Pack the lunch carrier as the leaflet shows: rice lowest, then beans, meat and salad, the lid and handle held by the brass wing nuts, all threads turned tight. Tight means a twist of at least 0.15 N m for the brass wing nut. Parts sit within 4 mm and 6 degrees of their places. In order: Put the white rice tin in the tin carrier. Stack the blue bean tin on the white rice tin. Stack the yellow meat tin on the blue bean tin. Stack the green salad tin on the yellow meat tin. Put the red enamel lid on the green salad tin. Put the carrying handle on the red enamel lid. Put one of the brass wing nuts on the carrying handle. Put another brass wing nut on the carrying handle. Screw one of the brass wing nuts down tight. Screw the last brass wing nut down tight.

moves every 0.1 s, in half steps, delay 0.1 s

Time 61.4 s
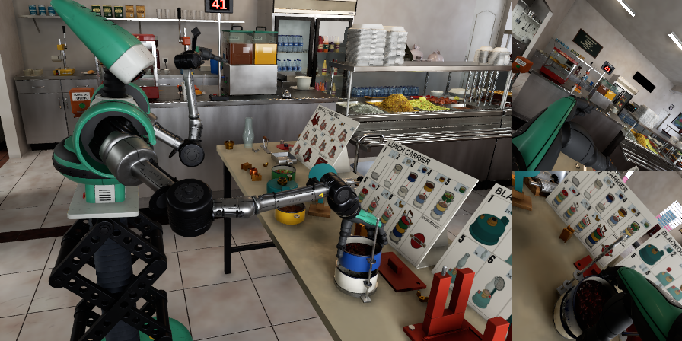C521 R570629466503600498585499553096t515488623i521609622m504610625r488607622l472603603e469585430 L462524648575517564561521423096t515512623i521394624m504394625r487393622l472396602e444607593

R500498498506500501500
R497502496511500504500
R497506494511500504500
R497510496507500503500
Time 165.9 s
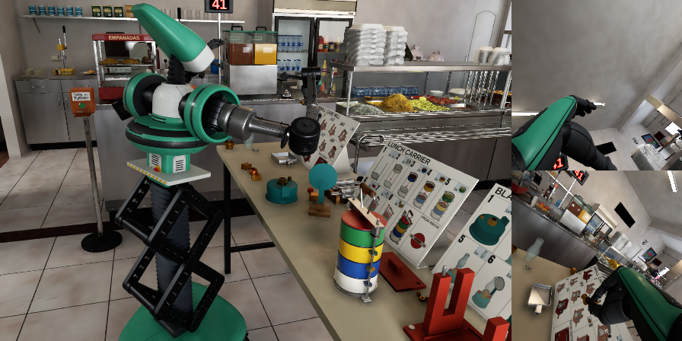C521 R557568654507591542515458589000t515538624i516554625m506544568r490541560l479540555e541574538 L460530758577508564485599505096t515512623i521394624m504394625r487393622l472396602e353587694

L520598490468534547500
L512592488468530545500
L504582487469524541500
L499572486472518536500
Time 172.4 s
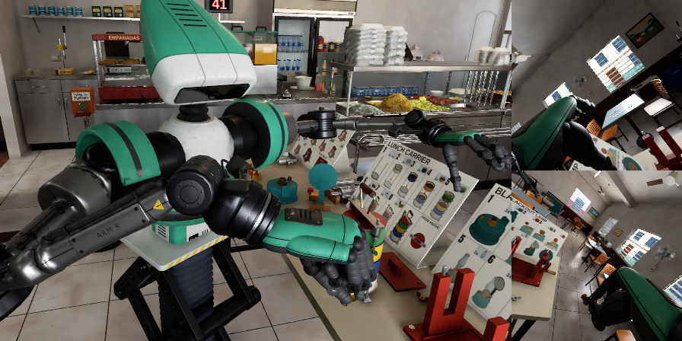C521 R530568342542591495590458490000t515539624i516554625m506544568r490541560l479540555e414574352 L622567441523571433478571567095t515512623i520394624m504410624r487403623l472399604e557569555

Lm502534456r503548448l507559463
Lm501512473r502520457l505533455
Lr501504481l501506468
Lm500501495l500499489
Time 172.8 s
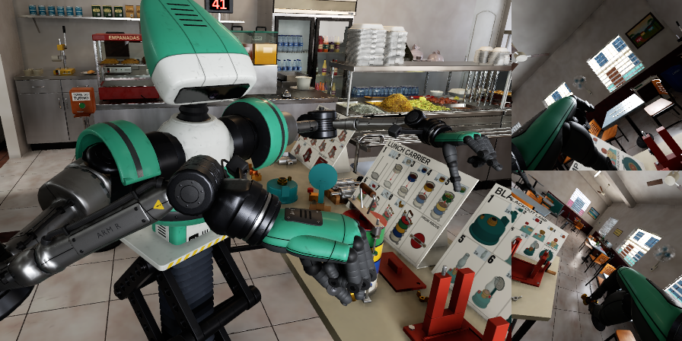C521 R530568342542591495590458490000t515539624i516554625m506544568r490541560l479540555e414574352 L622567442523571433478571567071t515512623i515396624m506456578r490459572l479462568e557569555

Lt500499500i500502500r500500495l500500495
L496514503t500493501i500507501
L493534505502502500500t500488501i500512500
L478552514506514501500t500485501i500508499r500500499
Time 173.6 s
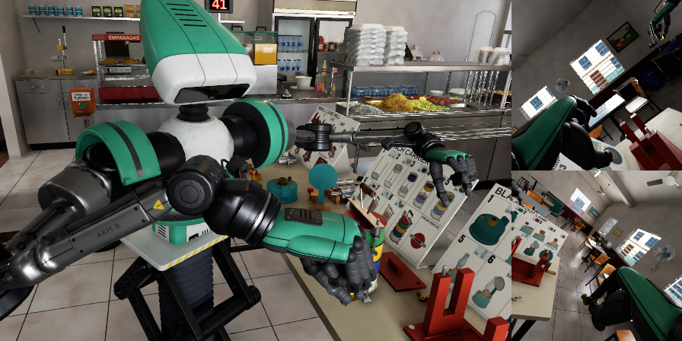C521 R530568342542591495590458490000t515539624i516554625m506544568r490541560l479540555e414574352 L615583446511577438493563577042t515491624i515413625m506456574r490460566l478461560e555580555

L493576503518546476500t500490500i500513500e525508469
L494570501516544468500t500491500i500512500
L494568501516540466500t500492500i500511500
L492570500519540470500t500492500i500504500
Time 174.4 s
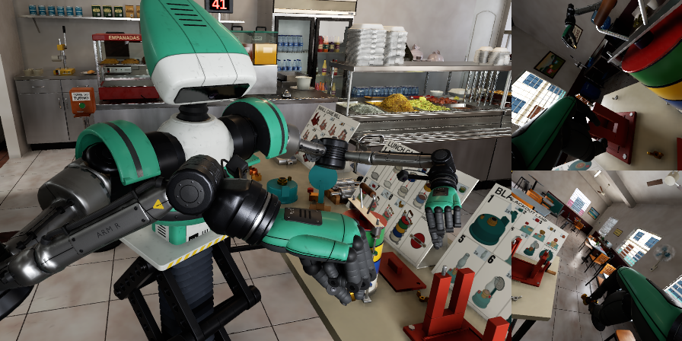C521 R530568342542591495590458490000t515539624i516554625m506544568r490541560l479540555e414574352 L613614447507591458558530575013t515473624i516434625m506456574r490460566l478461560e564589539

L497594496531542494500t500495499i500504499
L498598498526538495500t501488497i501511497m500500497r500500497l500500498
L498594498522532496500t500499500i499500500m500501500r500500501l500500501
L500576498516526497500t499504501i499496501m500500501r500500501l500500501
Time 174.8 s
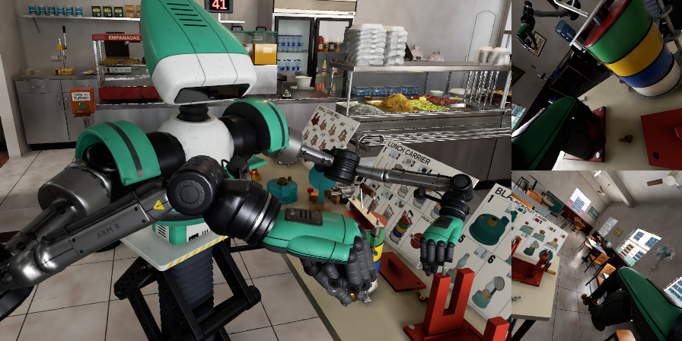C521 R530568342542591495590458490000t515539624i516554625m506544568r490541560l479540555e414574352 L613634448501597476579513560000t516464623i516442623m506456573r490460565l479461558e569593523

L500556498512518498500m500500502
L500530500506510499500
hold
hold
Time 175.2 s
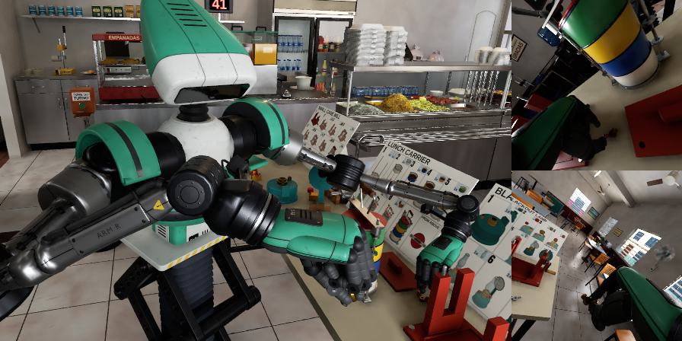C521 R530568342542591495590458490000t515539624i516554625m506544568r490541560l479540555e414574352 L613644447500599483586509551009t515471624i515436625m506456574r490460566l479461560e570595513

hold
L499512496500502500500
L500522492500504500500
Rt501504499 L500526490
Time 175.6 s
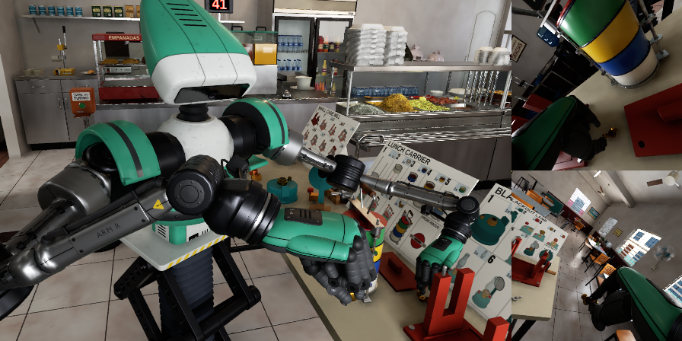C521 R530568342542591495590458490000t515539624i516554625m506544568r490541560l479540555e414574352 L612646447500599483586509550010t515471624i515436625m506456574r490460566l479461560e570595513

L501522494500502500500
L500522498
L500520500
hold
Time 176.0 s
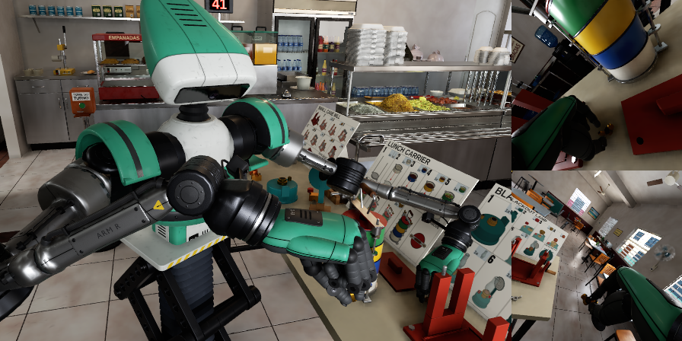C521 R530568342542591495590458490000t515538624i516554625m506544568r490541560l479540555e414574352 L613651446499599483587509549010t515471624i515436625m506456574r490460566l479461560e570596509

L500504500
hold
Lt500497500i500501500
Lt500495500i500504500
hold
Lt500495500i500504500
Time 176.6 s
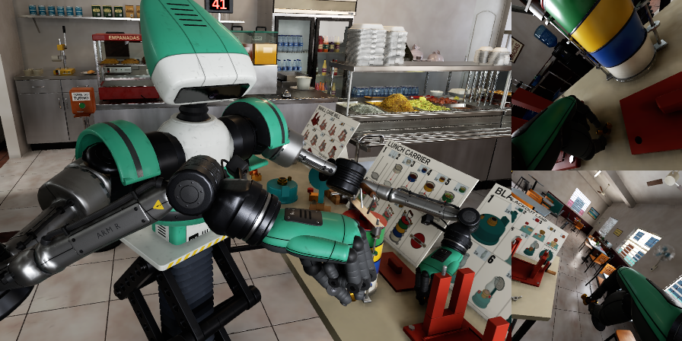C521 R530568342542591495590458490000t515538624i516554625m506544568r490541560l479540555e414574352 L613652446499599483587509549007t515469624i515437625m506456574r490460566l479461560e569597509

Lt500496500i500504500
Lt500496500i500504500
Lt500496500i500504500
Lt500496500i500504500
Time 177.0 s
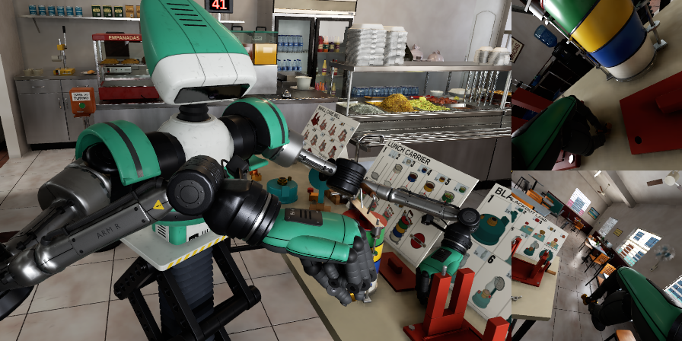C521 R530568342542591495590458490000t515538624i516554625m506544568r490541560l479540555e414574352 L613652446499599483587509549000t515463624i516442625m506456574r490460566l479461560e569597509

Lt500496500i500504500
Lt500499500i500502500
Lt501495498i501505498m500500499r500500499l500500499
Lt501493497i501507497m500500497r500500497l501500497
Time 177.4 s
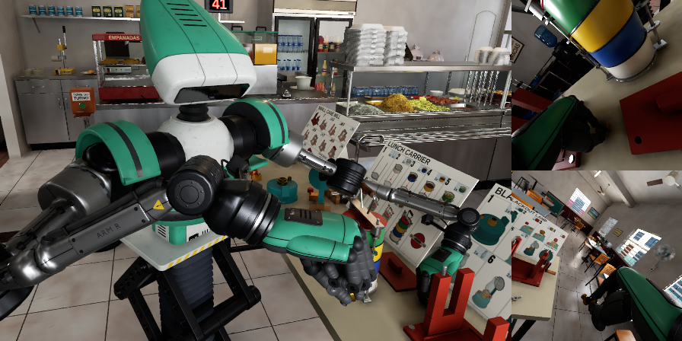C521 R530568342542591495590458490000t515538624i516554625m506544568r490541560l479540555e414574352 L613652446499599483587509549000t514461625i516445626m506456574r490460566l479461560e569597509

hold
Lt501492498i501507498m500500497r500500497l501500497
Lm500500497r500500497l500500497
Lm500500497
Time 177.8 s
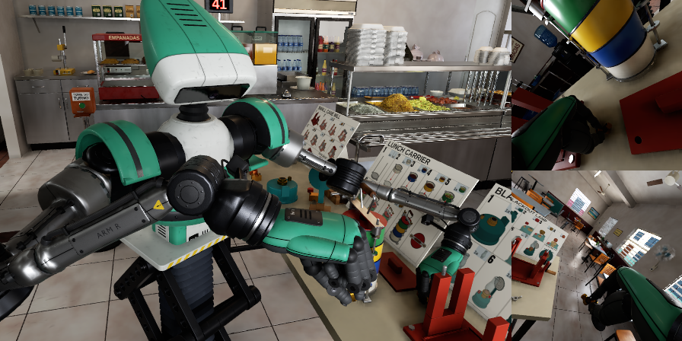C521 R530568342542591495590458490000t515538624i516554625m506544568r490541560l479540555e414574352 L613652446499599483587509549000t515460624i516445625m506456571r490460563l479461557e569597509

Lm500500497r500500497l500500498
L498498500
L500490500i501508497m500500497r500499498l500499498
L500480500
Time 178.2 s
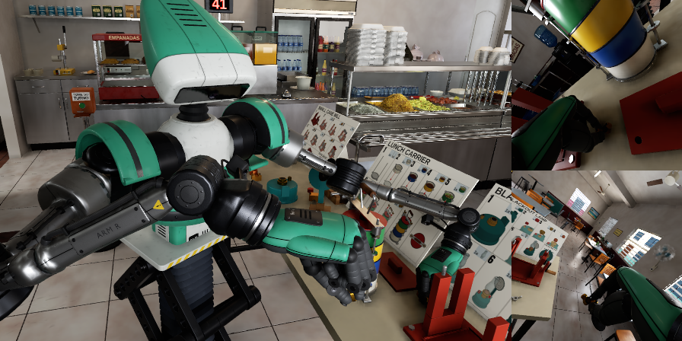C521 R530568342542591495590458490000t515538624i516554625m506544568r490541560l479540555e414574352 L613652446499599483587509549000t515460624i516445626m506456568r490460560l479461554e569597509

L500474500
L500476500m500499498r500499499l500499499e506488509
L500484500
hold
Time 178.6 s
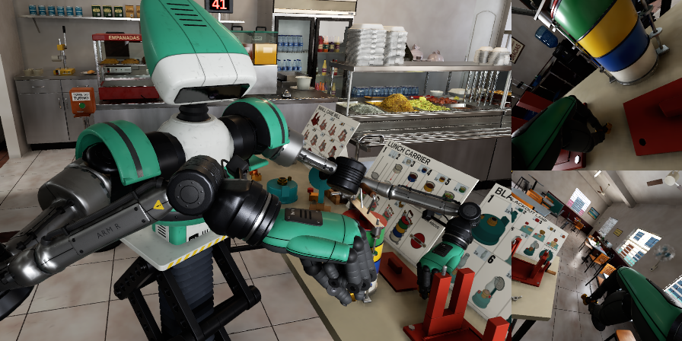C521 R530568342542591495590458490000t515538624i516554625m506544568r490541560l479540555e414574352 L613648446499599483587509549000t515460625i516446625m506456566r490459559l479460553e570595510

hold
hold
L500482500
L500464500500498500500
L500446500500490500500
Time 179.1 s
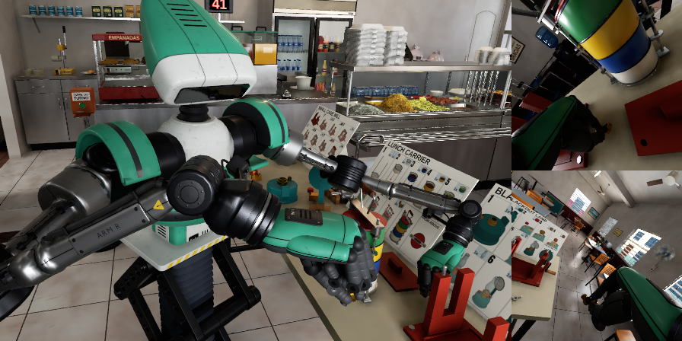C521 R530568342542591495590458490000t515538624i516554625m506544568r490541560l479540555e414574352 L613646446499599483587509549000t515460625i516446625m506455564r490458558l478459552e570595511

L498434498502484500500
L497416496502472500500
L495402495500460500500
L492402491500450500500
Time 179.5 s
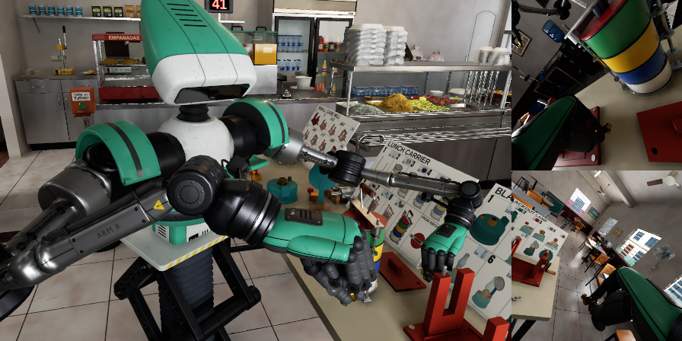C521 R530568342542591495590458490000t515538624i516554625m506544568r490541560l479540555e414574352 L613632445502599484580508559000t515460625i516446625m506455564r490458558l478459552e571592516

L490410490500444500500
L484418483500442502500e494470554
L481424477500444502500
L474432468500444500500
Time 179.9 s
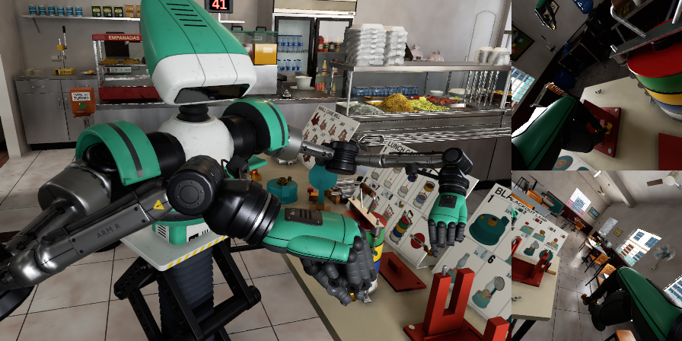C521 R530568342542591495590458490000t515538624i516554625m506544568r490541560l479540555e414574352 L611613443507599486553508584000t515460625i516446625m506455564r490458558l478459552e570587528

L468440459500442500500
L457452447500442500500
L449462436500444500500
L444466431500450500500
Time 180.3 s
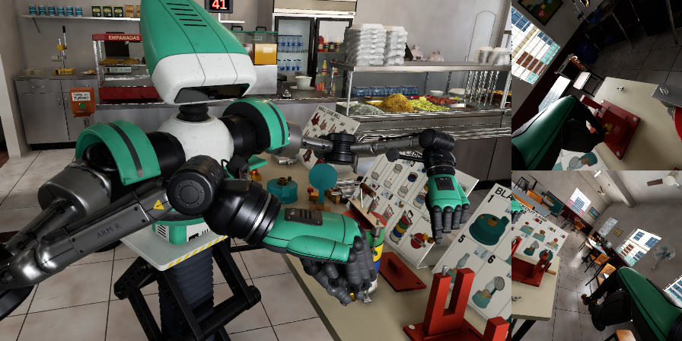C521 R530568342542591495590458490000t515538624i516554625m506544568r490541560l479540555e414574352 L604601435512599490516508598000t515460625i516446625m506455564r490458558l478459552e569583533

L448462433498458500500
L460462449498472500500
L474466468
L487478486
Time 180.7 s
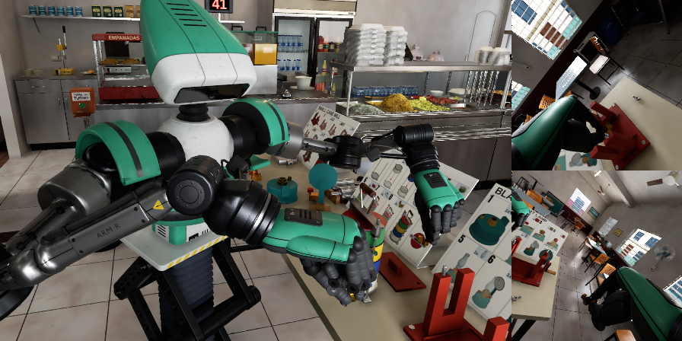C521 R530568342542591495590458490000t515538624i516554625m506544568r490541560l479540555e414574352 L594593422514599493487509599000t515460625i516446625m506455564r490458558l478459552e572583524

hold
hold
hold
L500498500
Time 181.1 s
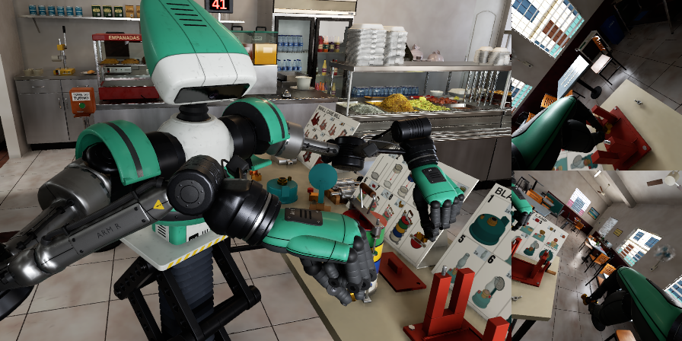C521 R530568342542591495590458490000t515538624i516554625m506544568r490541560l479540555e414574352 L592591420514599493486509599000t515460625i516446625m506455564r490458558l478459552e573583522

R498490500e504500501 L500490500e500494498
R498474502e509492502 L498476500e497486494
R498456502e511482504 L498458500e495474493
R498446502e515474505 L498448502e494466489
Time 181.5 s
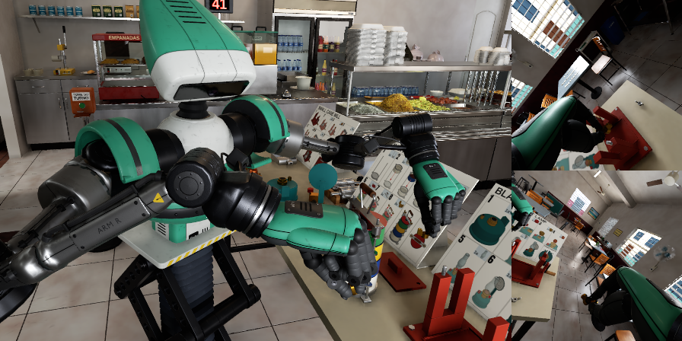C521 R530565342542591495590458490000t515538624i516554625m506544568r490541560l479540555e415574352 L592587420514599493486509599000t515460625i516446625m506455564r490458558l478459552e573582521

R498446502e513470506 L498446502e494462491
R500454500e509468506 L498454500e493462493
R500458498e505466507 L500458500e493462495
R502458500e505464505 L502458500e493460497
